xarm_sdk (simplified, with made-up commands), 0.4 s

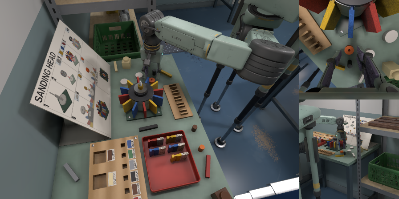R 619 -175 854, 0 0 -100, 65 -76 0, 44. Base. Camera 939 286 1392, -34 -51 -79, -83 56 0
arm.set_servo_cartesian([618.9, -174.6, 854.2, -179.9, 0.2, 40.4])
arm.set_gripper_position(312)
base.move(0.0, 0.0, 0.0)

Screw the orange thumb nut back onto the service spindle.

arm.set_servo_cartesian([618.9, -174.4, 846.0, -179.9, 0.2, 40.4])
base.move(-0.1, 0.0, 0.0)
